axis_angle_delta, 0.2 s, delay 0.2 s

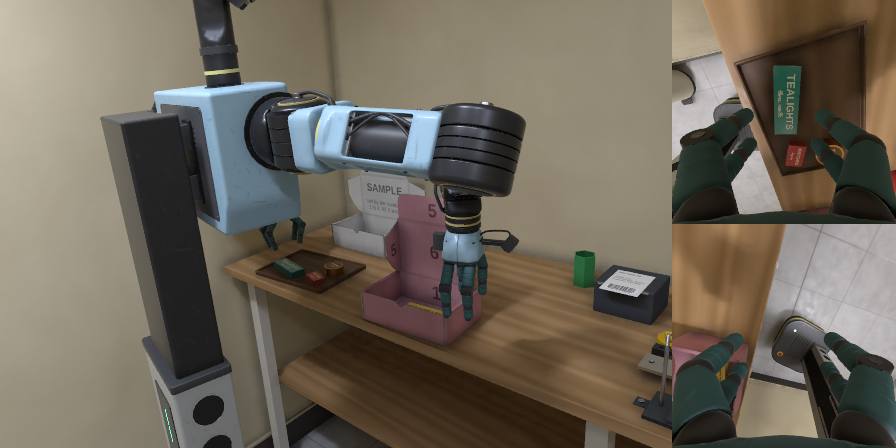R 332 -286 967, 0 -1 -100, -87 -50 0, 84, tips 19 -50 131, 19 50 131, -19 50 131, -19 -50 131. L 315 420 903, 0 -1 -100, 100 0 0, 63, tips 19 40 131, 19 -40 131, -19 -39 131, -19 40 131. Base. Camera -290 -918 1410, 48 82 -31, 84 -53 -10

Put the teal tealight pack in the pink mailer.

right position: 0.0 0.0 0.0; rotation: 0.54 -0.84 0.02 0.1; gripper: 8.4; index: 0.0 0.0 0.0; middle: 0.0 0.0 0.0; ring: 0.0 0.0 0.0
left position: 0.1 0.5 -0.1; rotation: 0.97 -0.22 -0.13 0.4; thumb: 0.0 0.1 0.0; index: 0.0 0.0 0.0; middle: 0.0 -0.1 0.0; ring: 0.0 0.1 0.0
base: 0.0 0.0 0.0
